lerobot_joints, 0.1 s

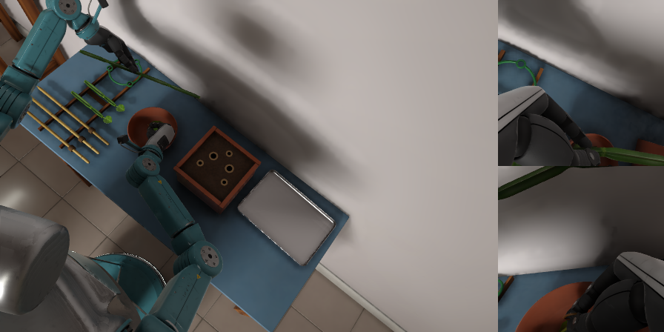R joints 54 0 -75 80 -6 -57 124, 553 157 63, 27 71 -65, 93 -36 -1, 0, tips 11 41 125, 18 48 125, 6 45 63. L joints 67 28 -13 56 67 -101 64, 615 257 199, -20 -91 -35, -53 -20 82, 0, tips 17 -38 124, 16 -57 126, 6 -45 63. Torso joints 259. Base. Camera 231 -259 1100, 36 9 -93, 56 -82 13
{"right_j1.pos": 53.6, "right_j2.pos": -0.1, "right_j3.pos": -74.5, "right_j4.pos": 79.7, "right_j5.pos": -6.3, "right_j6.pos": -56.7, "right_j7.pos": 124.3, "right_grip.pos": 0, "right_thumb_x.pos": 11.0, "right_thumb_y.pos": 41.0, "right_thumb_z.pos": 125.0, "right_index_x.pos": 18.3, "right_index_y.pos": 47.9, "right_index_z.pos": 124.6, "right_middle_x.pos": 6.3, "right_middle_y.pos": 45.1, "right_middle_z.pos": 63.4, "left_j1.pos": 66.5, "left_j2.pos": 28.1, "left_j3.pos": -13.1, "left_j4.pos": 55.5, "left_j5.pos": 67.4, "left_j6.pos": -100.9, "left_j7.pos": 64.4, "left_grip.pos": 0, "left_thumb_x.pos": 17.0, "left_thumb_y.pos": -38.4, "left_thumb_z.pos": 124.3, "left_index_x.pos": 15.8, "left_index_y.pos": -57.0, "left_index_z.pos": 125.8, "left_middle_x.pos": 6.5, "left_middle_y.pos": -44.9, "left_middle_z.pos": 62.8, "t1.pos": 258.7, "forward.pos": 0.0, "left.pos": 0.0, "turn_left.pos": 0.0}

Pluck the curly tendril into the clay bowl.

{"right_j1.pos": 53.6, "right_j2.pos": -0.1, "right_j3.pos": -75.5, "right_j4.pos": 78.5, "right_j5.pos": -7.0, "right_j6.pos": -55.6, "right_j7.pos": 125.5, "right_grip.pos": 0, "right_thumb_x.pos": 16.1, "right_thumb_y.pos": 54.6, "right_thumb_z.pos": 119.9, "right_index_x.pos": 19.5, "right_index_y.pos": 36.5, "right_index_z.pos": 119.5, "right_middle_x.pos": 6.3, "right_middle_y.pos": 44.3, "right_middle_z.pos": 64.2, "left_j1.pos": 66.5, "left_j2.pos": 28.1, "left_j3.pos": -13.0, "left_j4.pos": 55.5, "left_j5.pos": 67.4, "left_j6.pos": -101.0, "left_j7.pos": 64.4, "left_grip.pos": 0, "left_thumb_x.pos": 17.5, "left_thumb_y.pos": -49.8, "left_thumb_z.pos": 120.2, "left_index_x.pos": 17.8, "left_index_y.pos": -43.4, "left_index_z.pos": 120.9, "left_middle_x.pos": 6.4, "left_middle_y.pos": -44.8, "left_middle_z.pos": 63.2, "t1.pos": 258.6, "forward.pos": 0.0, "left.pos": 0.0, "turn_left.pos": 0.0}
